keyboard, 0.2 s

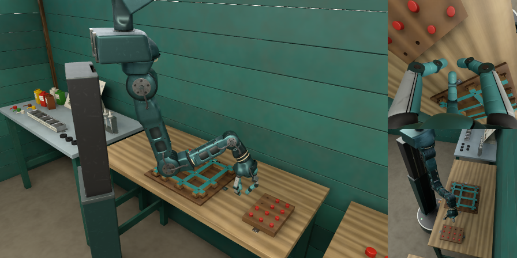R 224 755 1001, -1 100 1, -96 -1 26, 23, tips 0 -20 152, 17 10 152, -17 10 152. Base. Camera 836, 1 43 90, 100 -2 0

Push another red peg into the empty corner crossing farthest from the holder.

> d35 f7 s32 e3 x1
